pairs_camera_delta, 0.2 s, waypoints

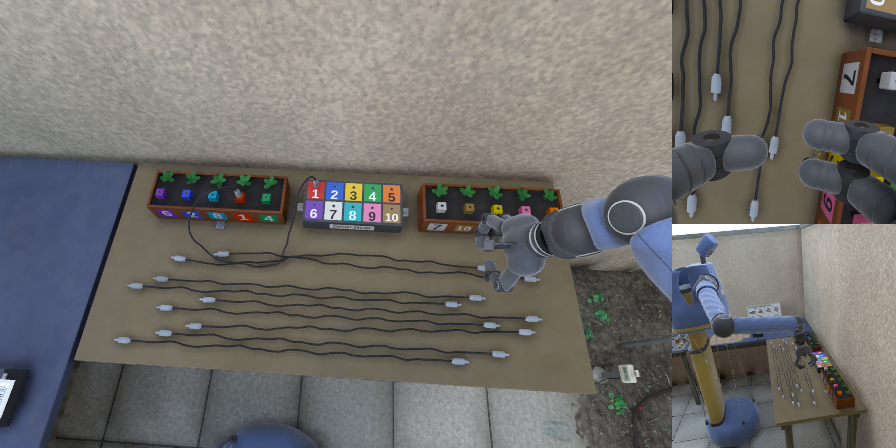R 324 67 786, -12 22 97, 0 -97 22, 22, tips 0 -23 159, 15 22 160, -15 22 160. Base. Camera 927, -1 -41 -91

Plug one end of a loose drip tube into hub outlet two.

position x=+51 y=+12 z=+34 rotation rx=-6.8 ry=+5.3 rz=-0.6 thumb thumb_x=+0 thumb_y=+0 thumb_z=+0 index index_x=+0 index_y=+0 index_z=+0 middle middle_x=+0 middle_y=+0 middle_z=+0 | base forward=+0 left=+0 turn_left=+0.0
